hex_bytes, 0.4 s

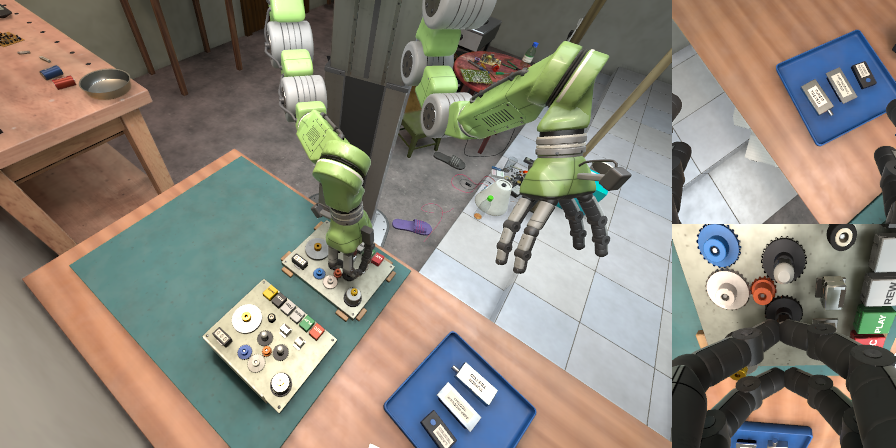R 84 600 342, 19 97 -15, 61 0 79, 0, tips 18 -8 147, 18 4 145, -18 6 146, -18 -6 146. L 368 399 263, 15 77 -62, -97 0 -24, 126, tips 18 74 147, 18 -74 147, -18 -74 147, -18 74 147. Base. Camera 1518, 6 80 60, 100 -8 0

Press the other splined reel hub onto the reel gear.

92A8007C0800800800FFF7FF8347E58007B77DF8007B87DB8008487DC7FB8047F2800800800000800800800800800800800800800800800800800800800
